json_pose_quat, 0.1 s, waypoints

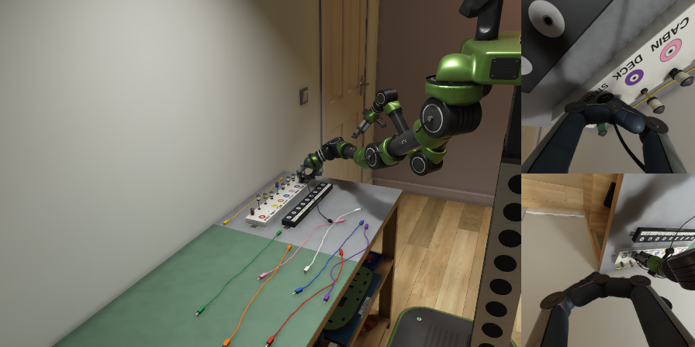R 555 -402 1006, 50 36 -79, -29 93 24, 0, tips 0 -18 145, 12 -22 98, -12 20 147. L 729 -164 844, 52 -5 -85, 63 70 34, 0, tips 0 11 146, 12 21 97, -12 -9 143. Base. Camera -53 1424 1624, 50 -78 -39, -85 -52 -7
{"right": {"position": [0.555, -0.402, 1.006], "rotation": [0.284, -0.105, 0.940, 0.158], "gripper": 0.000, "thumb": [0.000, -0.018, 0.145], "index": [0.012, -0.022, 0.098], "middle": [-0.012, 0.020, 0.147]}, "left": {"position": [0.729, -0.164, 0.844], "rotation": [0.257, 0.382, 0.884, 0.082], "gripper": 0.000, "thumb": [0.000, 0.011, 0.146], "index": [0.012, 0.021, 0.097], "middle": [-0.012, -0.009, 0.143]}, "base": [0.000, 0.000, 0.000]}

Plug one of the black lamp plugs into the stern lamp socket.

{"right": {"rotation": [0.282, -0.106, 0.940, 0.160], "thumb": [0.000, -0.017, 0.145]}, "left": {"position": [0.728, -0.163, 0.833], "rotation": [0.251, 0.385, 0.884, 0.086], "thumb": [0.000, 0.001, 0.142], "index": [0.012, 0.021, 0.098], "middle": [-0.012, 0.007, 0.136]}}
